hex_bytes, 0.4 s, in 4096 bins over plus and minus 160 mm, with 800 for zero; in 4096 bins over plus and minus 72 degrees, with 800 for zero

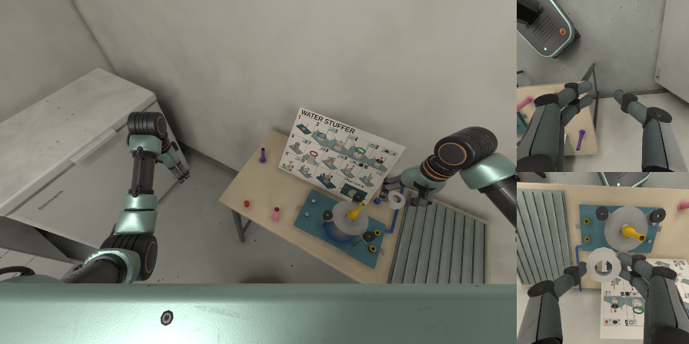R 406 555 261, 0 100 0, -90 0 43, 41, tips 0 -30 145, 12 29 147, -12 28 146. L -283 623 389, 0 100 0, -77 0 63, 30, tips 0 24 146, 12 -23 147, -12 -23 147. Base. Head 0 57. Camera 1654, 0 84 54, 100 0 0

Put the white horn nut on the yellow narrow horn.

8058097FC800800800C94800800800800800800800800800806807802800800800C20800800800800800800800800800888BA27FF800800
